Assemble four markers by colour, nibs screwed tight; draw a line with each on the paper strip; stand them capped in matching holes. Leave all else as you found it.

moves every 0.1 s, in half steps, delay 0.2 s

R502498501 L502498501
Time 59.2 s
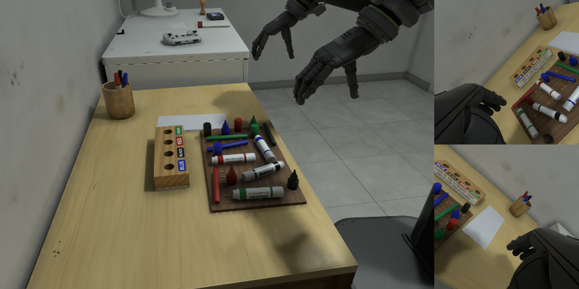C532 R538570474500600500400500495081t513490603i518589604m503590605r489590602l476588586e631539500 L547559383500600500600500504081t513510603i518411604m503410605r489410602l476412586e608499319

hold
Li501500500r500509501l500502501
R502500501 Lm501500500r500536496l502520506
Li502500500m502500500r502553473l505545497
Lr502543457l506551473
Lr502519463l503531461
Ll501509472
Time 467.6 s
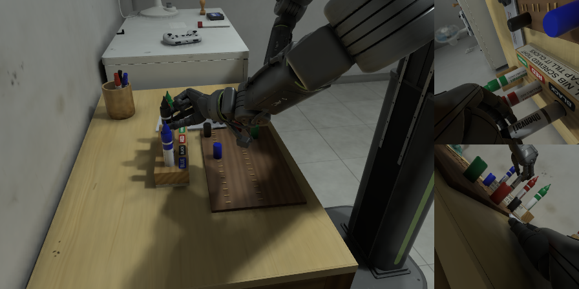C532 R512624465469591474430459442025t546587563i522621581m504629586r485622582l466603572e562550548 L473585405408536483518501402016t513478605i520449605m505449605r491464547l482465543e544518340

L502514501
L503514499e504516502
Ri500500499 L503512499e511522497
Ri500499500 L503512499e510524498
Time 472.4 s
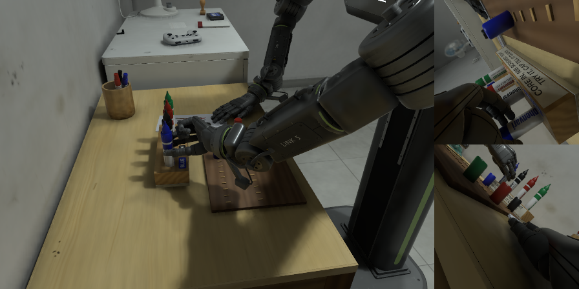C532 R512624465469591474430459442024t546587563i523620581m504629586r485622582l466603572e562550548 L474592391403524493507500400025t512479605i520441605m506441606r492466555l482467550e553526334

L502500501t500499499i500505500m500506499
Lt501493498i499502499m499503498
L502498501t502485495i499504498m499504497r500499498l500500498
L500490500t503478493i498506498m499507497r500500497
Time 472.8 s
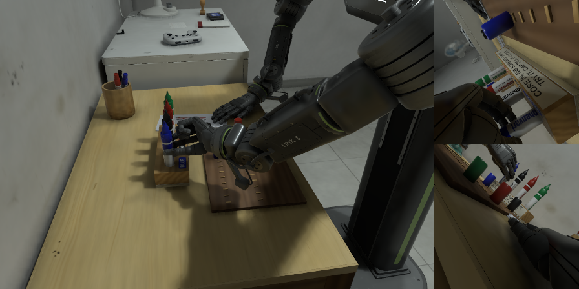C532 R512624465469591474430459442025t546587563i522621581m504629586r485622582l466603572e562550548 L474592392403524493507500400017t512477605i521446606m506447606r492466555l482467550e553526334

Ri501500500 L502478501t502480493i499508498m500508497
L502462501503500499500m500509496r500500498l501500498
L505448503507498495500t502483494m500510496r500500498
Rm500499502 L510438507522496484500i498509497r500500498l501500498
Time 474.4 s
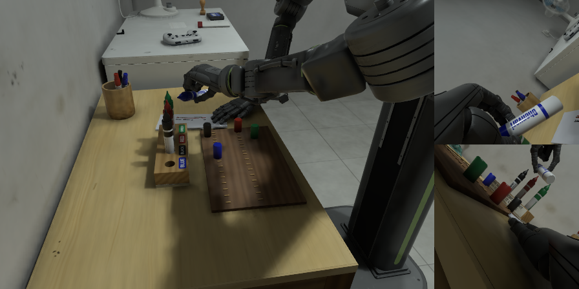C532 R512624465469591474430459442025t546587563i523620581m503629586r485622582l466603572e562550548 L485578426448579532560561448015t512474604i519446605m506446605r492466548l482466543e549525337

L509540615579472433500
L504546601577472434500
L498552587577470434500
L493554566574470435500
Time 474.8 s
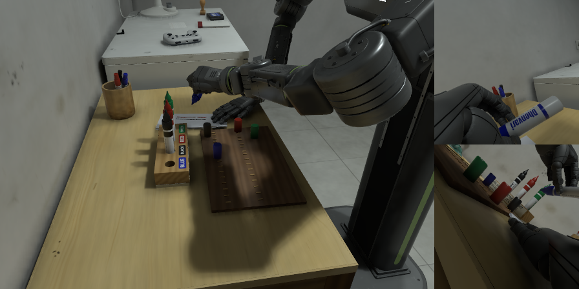C532 R512624465469591474430459442025t546587563i523620581m503629585r485622582l466603572e562550548 L488583448472573563587547486015t512474604i519446605m506446605r492465547l482465543e547540350

L490554546568472438500
Rm500499502 L491544527554476451500
L494534512538482465500
L496520503521490481500
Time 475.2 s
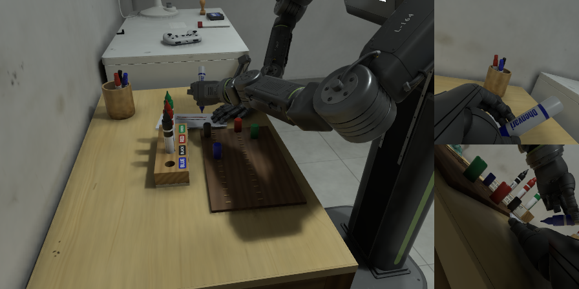C532 R512624465469591474430459442025t546587563i523620581m503629585r485622582l466603572e562550548 L487592463483545588599504516015t512474604i519446605m506446605r492465547l482465543e552555364

hold
hold
hold
L501498498500500500500
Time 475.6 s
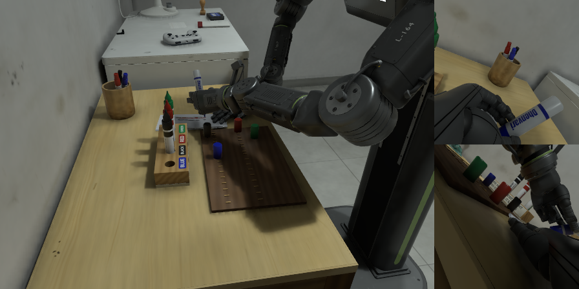C532 R512624465469591474430459442025t546587563i523620581m504629586r485622582l466603572e562550548 L486595464483535592597490522015t512474604i519446605m506446605r492465547l482465543e556561368

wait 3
L501498498503484499500
Ri499500500 L498500495505468498500
L496500491509442496500e554548552
L491502486512424495500e562554577
L493502487514424494500
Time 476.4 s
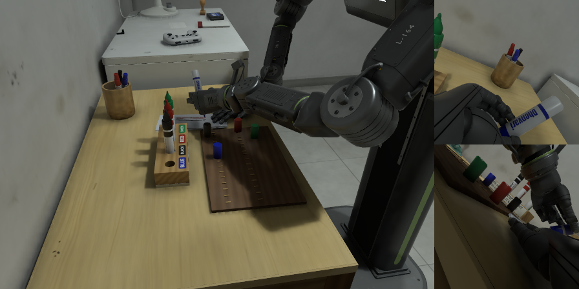C532 R512624465469591474430459442025t546587563i523620581m504629586r485622582l466603572e562550548 L486595464479535591596490526015t512474604i519446605m506446605r492465547l482465543e559563370

Ri501500500m501498502 L494504490511438497500
L498502495506462496500
L500500496503480499500
hold
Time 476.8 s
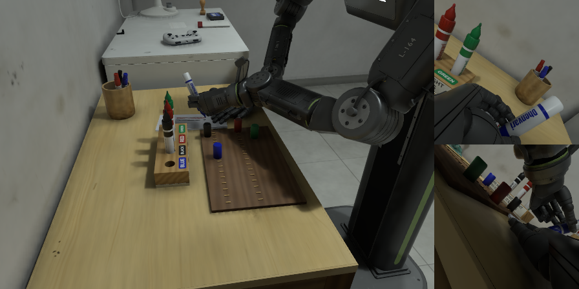C532 R512624465469591474430459442025t546587563i522621581m504629585r485622582l466603572e562550548 L483595462444530577576483562015t512474604i519446605m506446605r492465547l482465543e568570382

hold
Rm500498502
hold
L502502501
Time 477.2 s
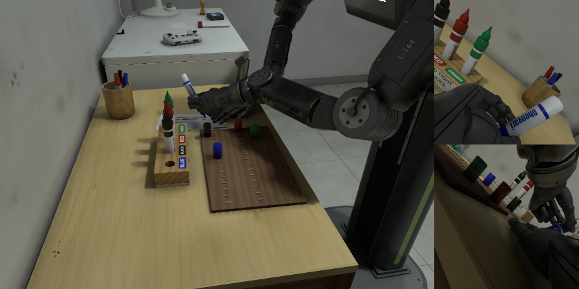C532 R512624465469591474430459442025t546587563i523621581m504629585r485622582l466603572e562550548 L483596461437529572570482569015t512474604i519446605m506446605r492465547l482465543e569571386

L502510501
L501514503500502500500
L502514501
L497510501
L492510498
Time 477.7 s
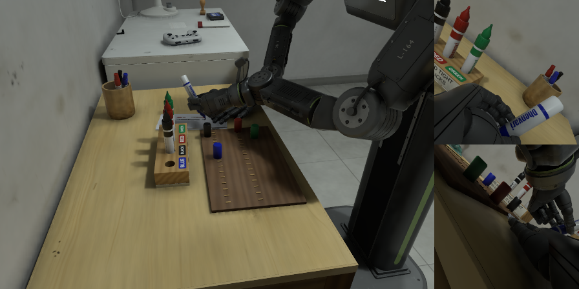C532 R512624465469591474429459442025t546587563i523621581m504629585r485622582l466603572e562550548 L483597461437529572570482569015t512474604i519446605m506446605r492465547l482465543e569571386

Rm499498502 L483506498
L470504498
L461500498
L454500497
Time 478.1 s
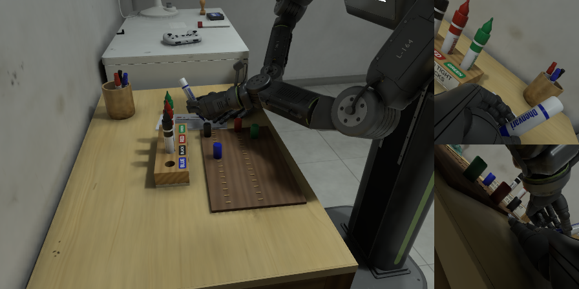C532 R512624465469591474430459442025t546587563i523621581m504629585r485622582l466603572e562550548 L481599462438529573571482568015t512474604i519446605m506446605r492465547l482465543e569571387

L454500497
L454500497e462478517
L456500498e455474513
Ri500499501 L454500497e450468510
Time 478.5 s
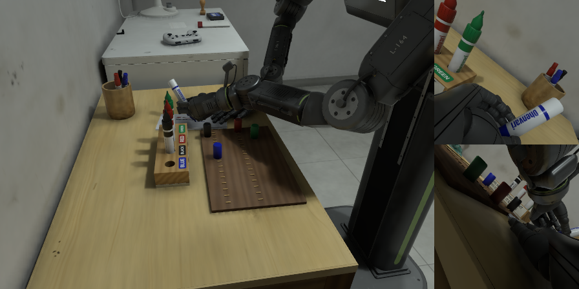C532 R512624465469591474430459442025t546587563i523621581m504629585r485622582l466603572e562550548 L474599462438529573571482568015t512474604i519446605m506446605r492465547l482465543e564569390

L454498499e451466513
Rm500499503 L453498496e452464516
L462500496e459466515
L472498497e468474510
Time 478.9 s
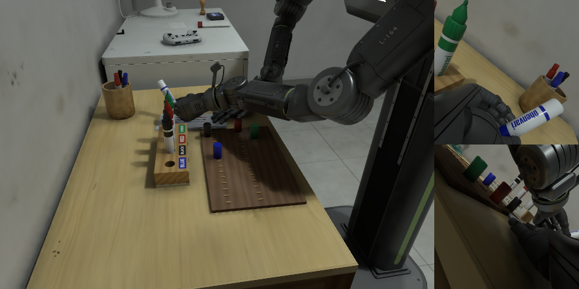C532 R512624465469591474430459442025t546587563i523620581m504629585r485622582l466603572e562550548 L466600462438529573571482568015t512474604i519446605m506446605r492465547l482465543e557564392

L486492497e479482502
L495482497e484486492
L501472498e481486484
L501462498e480484478
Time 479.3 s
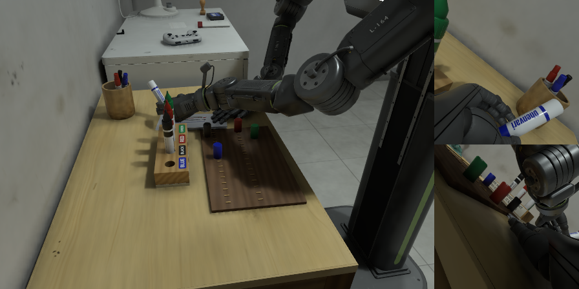C532 R512624465469591474430459442025t546587563i523620581m504629586r485622582l466603572e562550548 L460600461438529573571482568015t512474604i519446605m506446605r492465547l482465543e551559394

Ri499500500 L503466499e485488481
L503476499
hold
hold
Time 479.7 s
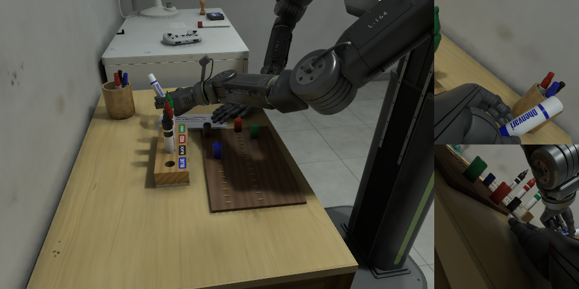C532 R512624465469591474430459442025t546587563i522620581m504629586r485622582l466603572e562550548 L460595461438529573571482568015t512474604i519446605m506446605r492465547l482465543e548557390

Lt501483494i500508497m499509496r499499500
Ri501500500
hold
hold
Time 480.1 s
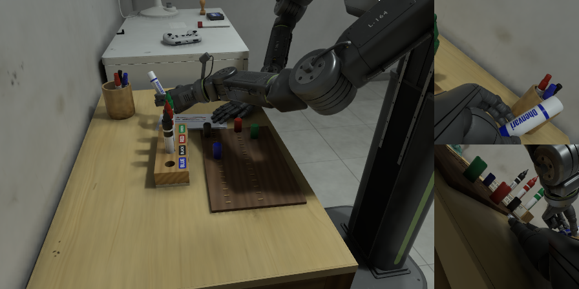C532 R512624465469591474430459442025t546587563i522620581m504629586r485622582l466603572e562550548 L460593461438529573571482568015t512474604i520446605m506446605r492465547l482465543e548557390

Lt502482494i499506498
Rm500498501
hold
hold
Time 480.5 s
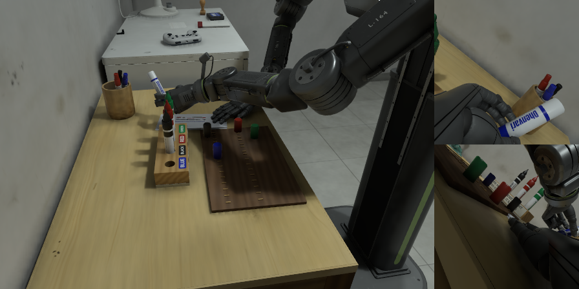C532 R512624465469591474430459442025t546587563i523621581m504629586r485622582l466603572e562550548 L460593461438529573571482568015t511474604i520446605m505446605r491464547l482465543e548557390

hold
hold
Rm500498502 L510486498492504507500
R501498498 L518474496480510517500t503485495i499506499m499508497
